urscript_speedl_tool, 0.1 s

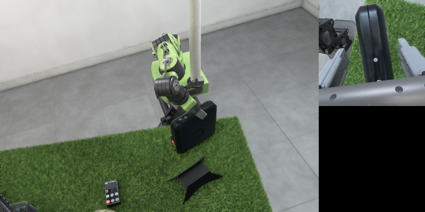R 46 798 654, 42 87 26, 53 0 -85, 82. Camera 1030, -9 76 64, 99 12 0

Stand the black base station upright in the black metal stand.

speedl(in_tool([-0.054, 0.003, 0.113, 0.00, 0.00, 0.00]), a=5)
rq_move(41)
